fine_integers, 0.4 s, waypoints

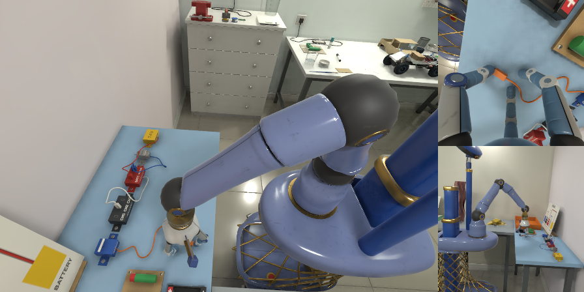R 471 166 17, 5 0 -100, 100 -5 5, 43, tips 0 -41 146, 20 11 149, -21 12 149. Base. Camera 389 373 635, -1 -69 -72, -100 -5 6
47094,16622,1695,22538,21352,641,4307,0,-4056,14628,2022,1142,14885,-2147,1246,14916,0,0,0

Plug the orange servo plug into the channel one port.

47123,16633,1496,22540,21339,685,2148,0,-3956,14640,364,235,14424,-1094,606,14868,21,-2,0
